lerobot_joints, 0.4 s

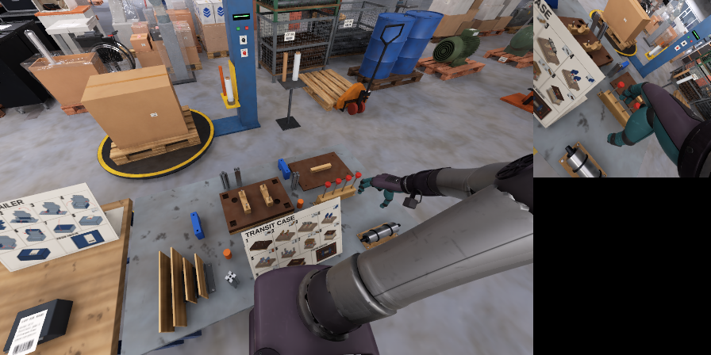R joints 74 31 24 103 34 52 -114, 389 -280 1098, 3 -2 -100, 79 61 1, 74, tips 15 2 125, 24 91 126, 6 91 125, -10 40 66, -22 39 59. Torso joints 820. Base. Camera 17 148 1700, 63 -3 -77, -6 -100 0
{"j1.pos": 74.5, "j2.pos": 31.2, "j3.pos": 23.5, "j4.pos": 103.2, "j5.pos": 33.6, "j6.pos": 52.0, "j7.pos": -114.3, "grip.pos": 77, "thumb_x.pos": 14.8, "thumb_y.pos": 2.4, "thumb_z.pos": 124.6, "index_x.pos": 23.9, "index_y.pos": 91.1, "index_z.pos": 125.7, "middle_x.pos": 5.8, "middle_y.pos": 90.8, "middle_z.pos": 125.1, "ring_x.pos": -9.8, "ring_y.pos": 40.2, "ring_z.pos": 65.7, "little_x.pos": -21.5, "little_y.pos": 38.8, "little_z.pos": 59.5, "t1.pos": 819.7, "forward.pos": 0.0, "left.pos": 0.0, "turn_left.pos": 0.0}

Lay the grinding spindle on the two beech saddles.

{"j1.pos": 78.5, "j2.pos": 44.2, "j3.pos": 18.0, "j4.pos": 93.3, "j5.pos": 34.3, "j6.pos": 47.7, "j7.pos": -113.4, "grip.pos": 77, "thumb_x.pos": 14.9, "thumb_y.pos": 1.9, "thumb_z.pos": 124.4, "index_x.pos": 23.9, "index_y.pos": 91.0, "index_z.pos": 125.7, "middle_x.pos": 5.8, "middle_y.pos": 91.0, "middle_z.pos": 125.1, "ring_x.pos": -9.9, "ring_y.pos": 40.2, "ring_z.pos": 65.3, "little_x.pos": -21.3, "little_y.pos": 38.8, "little_z.pos": 59.5, "t1.pos": 819.7, "forward.pos": 0.0, "left.pos": 0.0, "turn_left.pos": 0.0}
